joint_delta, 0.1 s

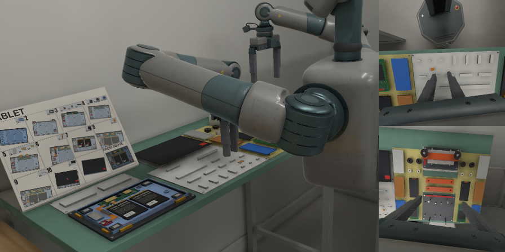R joints 120 72 -98 100 -77 108 44, 512 -511 201, 0 0 -100, -25 -97 0, 128. L joints 106 4 -100 111 -79 76 -80, 442 -89 47, 0 1 -100, 6 100 1, 35. Torso joints 605. Base. Camera -238 1055 548, 57 -77 -29, -82 -57 -8

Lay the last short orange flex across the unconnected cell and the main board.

R500500500500500500501500 L490460500478494494526500 B500500500
